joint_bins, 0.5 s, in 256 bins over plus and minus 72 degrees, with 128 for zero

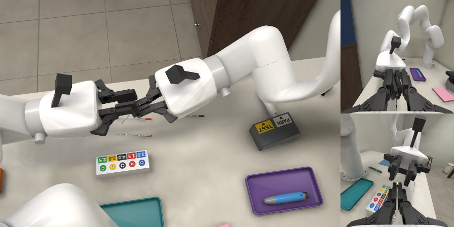R joints 10 37 36 112 89 55 -153, 372 205 164, -34 93 -15, 92 36 13, 3. L joints -36 12 4 149 67 104 -157, 365 238 203, 10 -99 11, -99 -10 8, 18. Camera 77 166 768, 42 -2 -91, -5 -100 0

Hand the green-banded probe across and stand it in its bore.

141 129 122 116 101 124 148 1 123 117 121 127 115 117 136 52
